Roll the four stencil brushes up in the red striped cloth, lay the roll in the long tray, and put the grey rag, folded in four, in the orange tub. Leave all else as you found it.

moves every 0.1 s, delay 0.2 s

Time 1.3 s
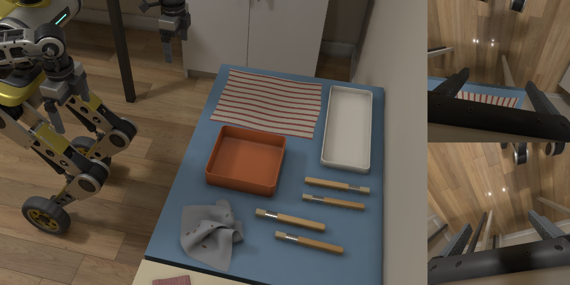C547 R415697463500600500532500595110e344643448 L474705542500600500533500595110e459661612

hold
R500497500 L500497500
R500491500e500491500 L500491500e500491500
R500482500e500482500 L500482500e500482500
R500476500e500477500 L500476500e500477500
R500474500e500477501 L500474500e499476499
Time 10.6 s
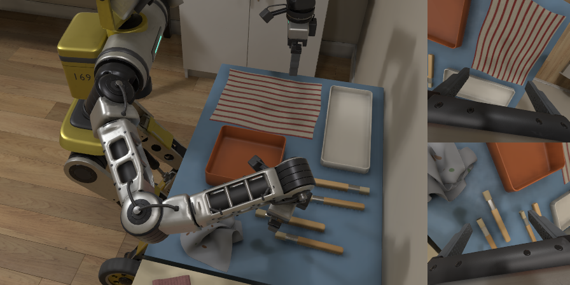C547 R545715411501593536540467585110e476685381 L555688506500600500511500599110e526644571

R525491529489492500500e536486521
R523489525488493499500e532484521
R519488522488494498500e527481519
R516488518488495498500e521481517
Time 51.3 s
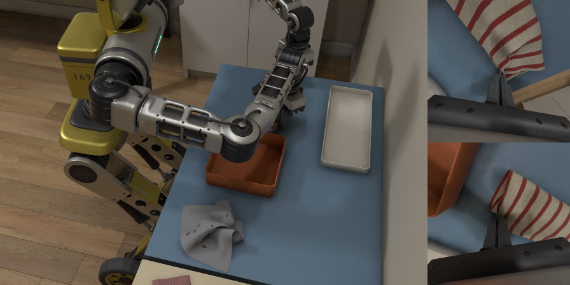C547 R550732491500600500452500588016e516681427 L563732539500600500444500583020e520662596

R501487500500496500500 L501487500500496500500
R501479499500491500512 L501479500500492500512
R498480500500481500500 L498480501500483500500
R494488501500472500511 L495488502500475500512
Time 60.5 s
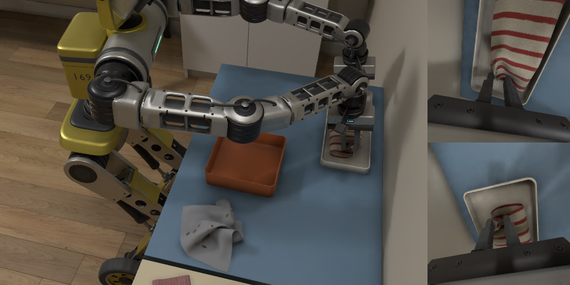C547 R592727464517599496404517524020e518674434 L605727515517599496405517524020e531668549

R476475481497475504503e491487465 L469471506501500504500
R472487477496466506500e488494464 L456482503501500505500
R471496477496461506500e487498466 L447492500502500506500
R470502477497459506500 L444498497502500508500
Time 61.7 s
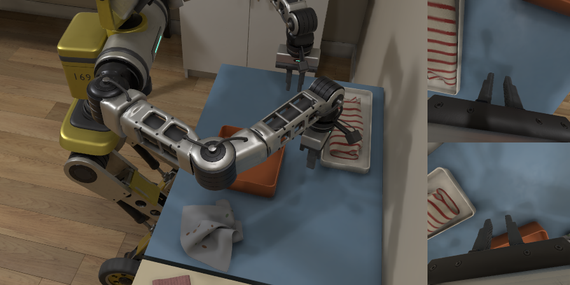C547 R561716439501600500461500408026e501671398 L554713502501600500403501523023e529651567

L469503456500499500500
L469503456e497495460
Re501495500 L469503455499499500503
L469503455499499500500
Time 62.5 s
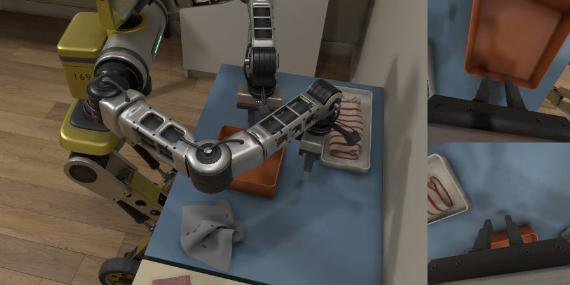C547 R560716438500600500463500407026e501670398 L528716464500600500402500521026e525650533

L494500492
hold
hold
B500500499
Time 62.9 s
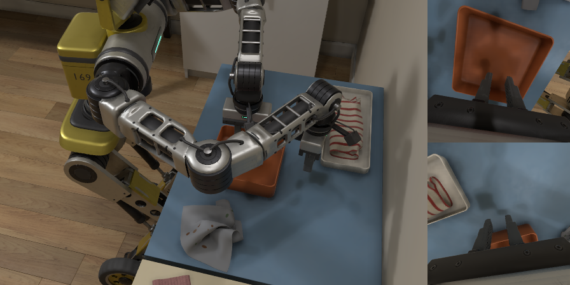C547 R560716438500600500463500407026e501670398 L522716456500600501402500520026e523651527

B500500493
B500500480
R500500499 B500500466
B500500453
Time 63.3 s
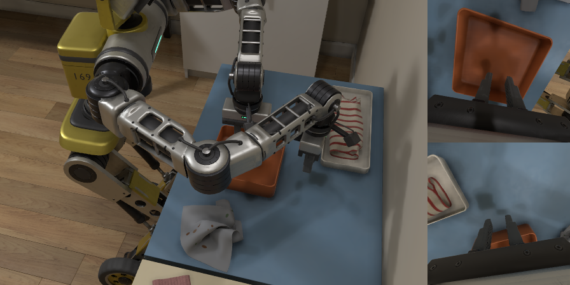C547 R559716436500600500461500408026e498670396 L521716454500600500403500523026e523651525

R499500499 B500500442
R499500499 L500500499 B500500433
L499500499 B500500427
B500500424
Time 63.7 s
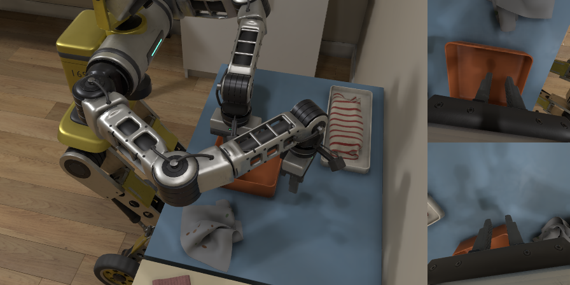C547 R546716416500600500446500416026e480670388 L512716441500600500408500539026e526651511

B500500424
B500500427
B500500433
B500500442
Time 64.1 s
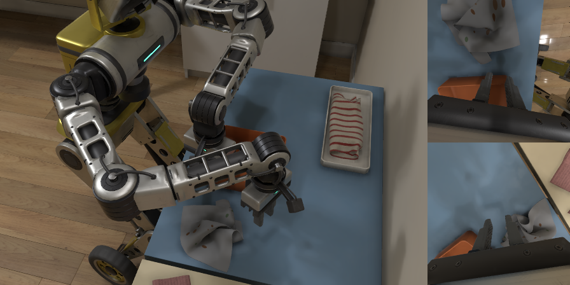C547 R524716395501600500429501430026e453670381 L496716426500600500419500558026e525651491

B500500453
L501500500 B500500465
B500500479
R501500501 B500500492
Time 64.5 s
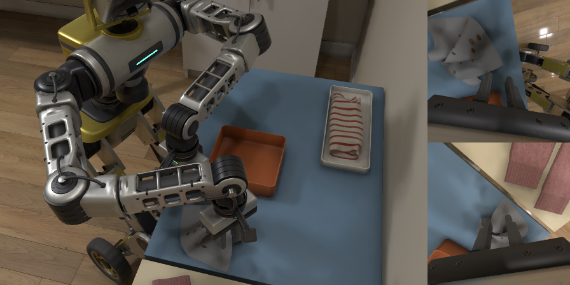C547 R507716383501600500420501441026e435670381 L484716419500600500428500569026e522651479

R502500501 L501500501
hold
hold
hold
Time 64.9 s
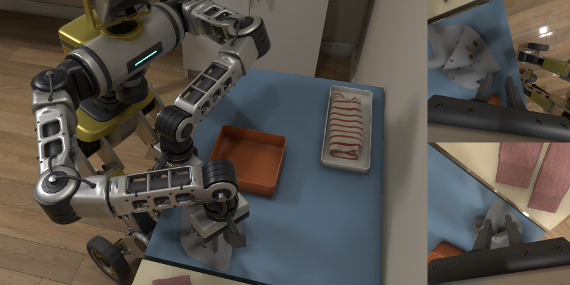C547 R506716383500600500419501442026e434670381 L483716418500600500429500570026e522651478

R501513498500503500500 L502513500500501500500
R503526495500506500500 L505526500500503500500
R504535493500508501500 L506535499500504500500
R504536494500508500500 L506536499500504500500
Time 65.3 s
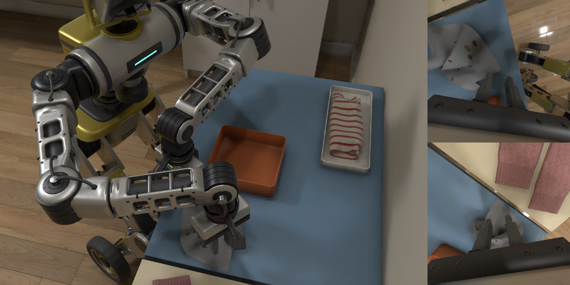C547 R506722382500600500416501445026e434672381 L484721418500600500430500572026e523654477

R502531497500505500500 L503531499
R500522498 L501523500
R500511500 L500512500
R500504500499500500493 L500504500500500500494
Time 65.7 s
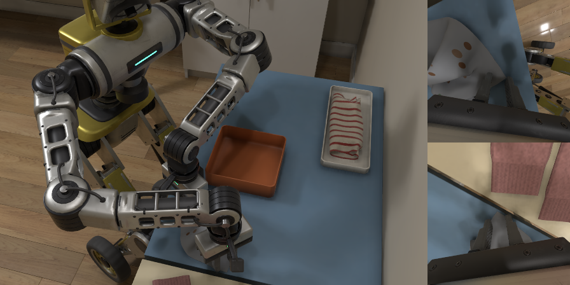C547 R507734380500600500412500452026e435678382 L485734418500600500433500574026e524661476

R500503499
R501503499500500500491 L499503500500500501490
R500503499 L500503500
R499503500500500500496 L500503500500500500497
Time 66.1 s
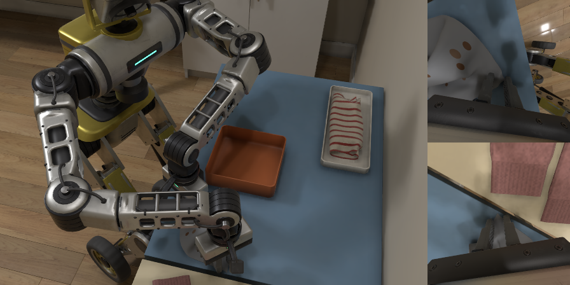C547 R507734380500600500412500452012e435678382 L485734418500600500433500574011e524661476

R499503499
R500503499500500500495 L499503500501500500495
hold
R499503500 L500503501
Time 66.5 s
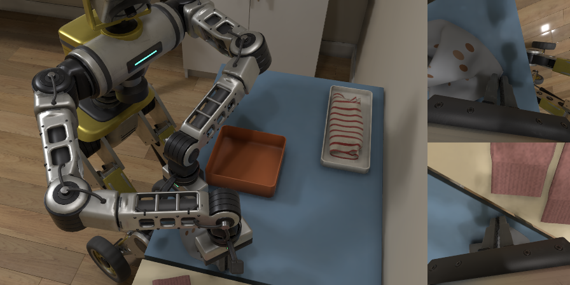C547 R507734380500600500412500452002e435678382 L485734418500600500433500574002e524661476

hold
hold
R500486499501507501500 L500486502500502500500
R500469498501514501500 L500469504500505500500
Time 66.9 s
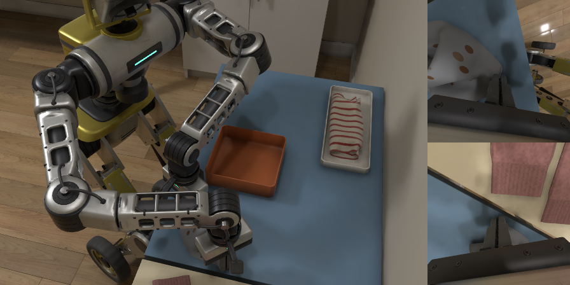C547 R507734380501600499412500452002e435678382 L485734418500600500433500574002e524661476

R498454499500520500500e499478498 L503454505500507500500
R494451501500524500500e496475497 L507450508501509500500
R491449502500529500500 L513449511501510500500
R489449504500531500500 L516450513500511500500
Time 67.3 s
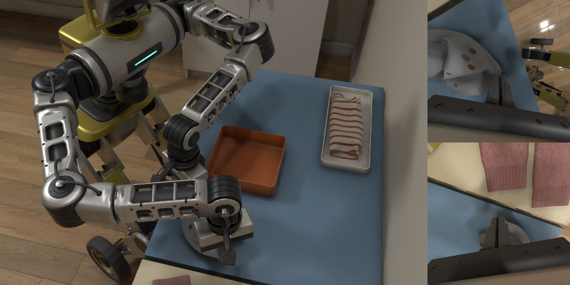C547 R506718379500600500403500477002e434671381 L487718420500600500440500580002e526652480

R487449504500532500500 L518450513500511500500
R487450505500533501500e493474501 L518450513500512500500
R488452508501533501500e493465503 L519452516501512500500
R489454513501533500500e491458506 L520454520501511500500
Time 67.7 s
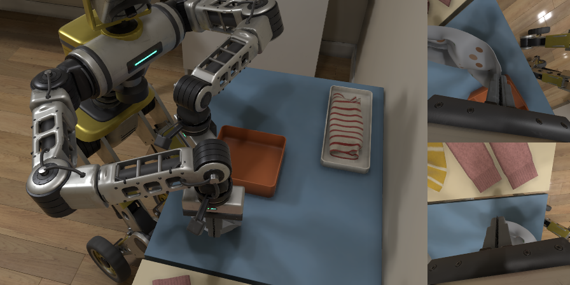C547 R501696381500600500403501524002e431661381 L494696426500600499454500589002e531643488

R491458522500532500500e493461508 L522458526500511500500
R494463531500531500500e496463511 L525463532500511500500
R498471541500528501500e501470511 L527471539500510500500
R500479548501525501500e506478511 L527479543501508500500
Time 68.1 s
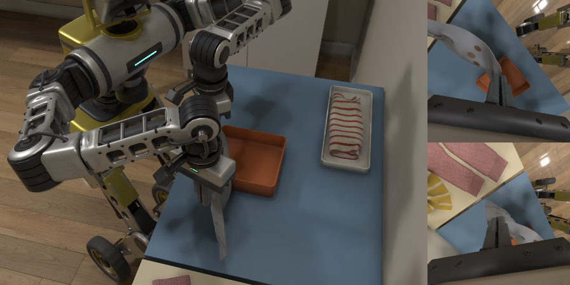C547 R497678390501600500424501565002e428644384 L504678436500600499470501595002e537636500

R502486553501522500500e511483511 L527487546501507500500
R504491555501519500500e514484512 L526492546501507500500e517497548
R505493557501518500500 L525493547501506500500e513494551
R505494557500518500500 L525494547501506500500e511500550
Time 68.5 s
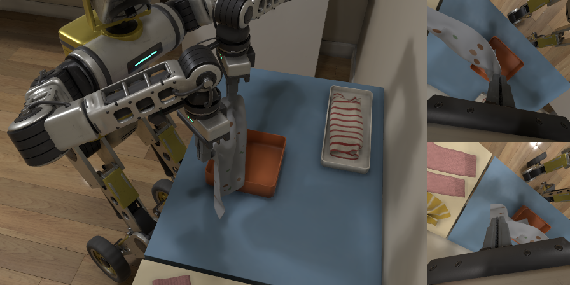C547 R498671412500600500449500586002e432636389 L515671455500600499481501598002e546635518

R505494557500517500500 L526494547501506500500e508503551
R505494556501517500500 L526494547501506500500e504503552
R505493556501517500500 L525494547500506500500e501506550
R505494556501517500500 L525494546500506500500e497506550
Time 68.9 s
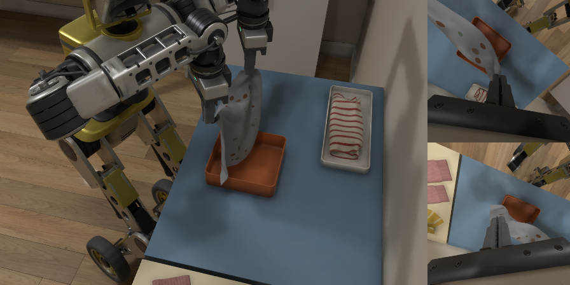C547 R500669436500600499472500596002e441628397 L526669476500600500490500599002e549635541

R505494554500517500500 L524494544501505500500e495508545
R504495547500515499500 L521494539501505500500e494508538
R503497529501509499500 L513497524
L505499509
